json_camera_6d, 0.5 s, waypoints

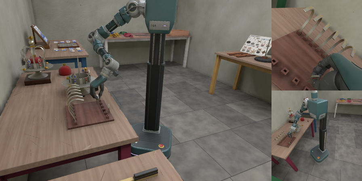R -238 42 1140, -3 92 40, -86 17 -47, 0, tips 15 40 124, 23 54 125, 6 56 125, -10 40 59, -21 40 53. Base. Camera 1308, 3 -92 -40
{"arm": {"position": [-0.238, 0.042, 1.140], "rotation": [0.501, 0.360, -0.787, -0.865, 0.174, -0.471], "gripper": 0.000, "thumb": [0.015, 0.040, 0.124], "index": [0.023, 0.054, 0.125], "middle": [0.006, 0.056, 0.125], "ring": [-0.010, 0.040, 0.059], "little": [-0.021, 0.040, 0.053]}, "base": [0.000, 0.000, 0.000]}

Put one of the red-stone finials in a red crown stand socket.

{"arm": {"position": [-0.238, 0.019, 1.130], "rotation": [0.500, 0.360, -0.787, -0.865, 0.174, -0.470], "gripper": 0.000, "thumb": [0.017, 0.054, 0.118], "index": [0.022, 0.047, 0.122], "middle": [0.006, 0.051, 0.122], "ring": [-0.010, 0.041, 0.057], "little": [-0.022, 0.042, 0.051]}, "base": [0.000, 0.000, 0.000]}
